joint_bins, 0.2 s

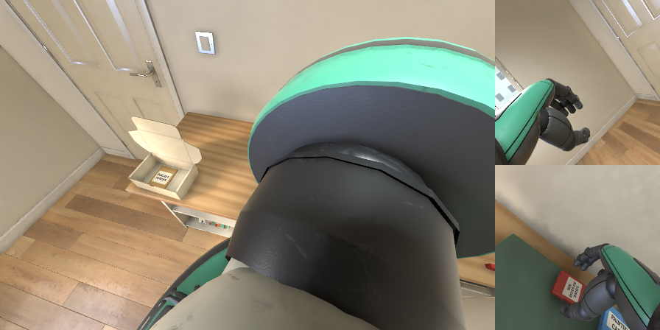R joints 21 84 -82 52 66 -11 80, 215 -803 852, 0 -2 -100, 36 -93 2, 66, tips 15 6 124, 24 86 126, 6 88 125, -10 40 66, -21 39 60. L joints 1 59 -28 113 -28 -25 84, 518 255 1017, 63 -10 -77, -76 12 -64, 34, tips 15 -22 124, 21 -71 125, 4 -72 125, -12 -72 122, -27 -74 109. Torso joints 407. Base. Head -58 52. Camera 44 -64 1459, 32 -52 -79, -85 -53 1

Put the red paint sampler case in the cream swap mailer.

128 114 126 109 151 132 104 169 128 131 128 128 128 128 128 129 128 128 128 128 128 128 128 129 128 127 128 128 128 128 91 128 128 128 128 128 128 128 128 128 128 128 128 128 128 128 128 128 128 128 128 128
